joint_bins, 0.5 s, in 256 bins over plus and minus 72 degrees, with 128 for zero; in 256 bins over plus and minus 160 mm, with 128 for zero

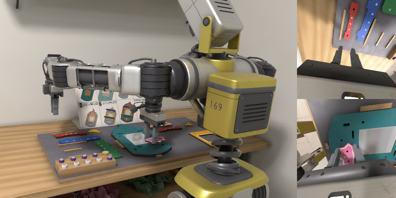R joints 100 -1 -117 104 -86 62 5, 310 53 67, 0 0 -100, 99 13 0, 41. L joints 84 41 -82 50 84 -91 99, 575 378 137, -1 1 -100, -100 0 1, 25. Torso joints 434. Base. Camera -610 630 509, 83 -50 -25, -50 -86 7

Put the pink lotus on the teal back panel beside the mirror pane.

123 120 126 123 124 126 133 2 128 128 128 128 128 128 128 59 128 128 128 128
